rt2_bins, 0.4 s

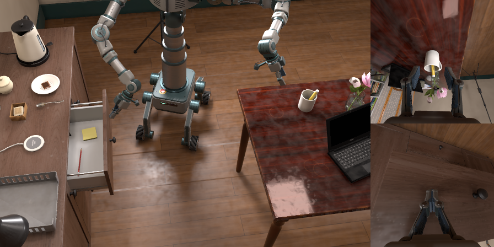R 588 -199 100, 43 -50 -76, 76 65 0, 0. L 356 660 360, -1 51 -86, -100 -3 -1, 57. Base. Camera 1904 500 1834, -61 -13 -78, -22 97 1

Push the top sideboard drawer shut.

0 153 59 129 128 128 128 254 128 110 133 103 127 128 95 128 128 128
